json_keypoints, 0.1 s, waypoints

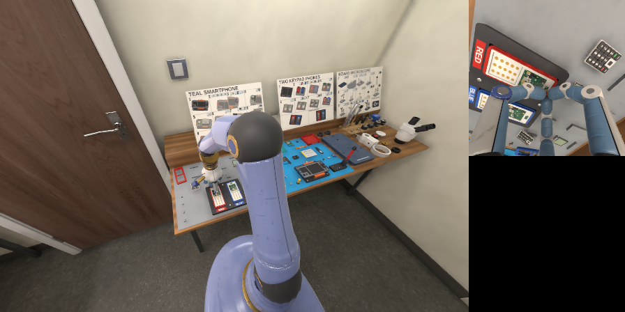R 465 72 28, 0 -1 -100, 100 1 0, 5, tips 0 -11 132, 9 5 132, -9 5 132. Base. Camera 18 124 648, 68 -23 -69, -32 -95 0
{"arm": {"points": [464.5, 73.0, 148.1, 452.5, 71.7, 28.1, 477.4, 72.0, 28.2], "thumb": [0.0, -10.7, 131.8], "index": [9.3, 5.2, 131.6], "middle": [-8.8, 4.9, 131.7]}, "base": [0.0, 0.0, 0.000]}

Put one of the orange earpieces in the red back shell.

{"arm": {"points": [464.5, 73.3, 138.7, 454.9, 71.9, 18.7, 474.9, 72.4, 18.8], "thumb": [0.0, -8.4, 130.2], "index": [6.4, 3.2, 129.4], "middle": [-5.3, 3.1, 129.6]}, "base": [0.0, 0.3, 0.000]}
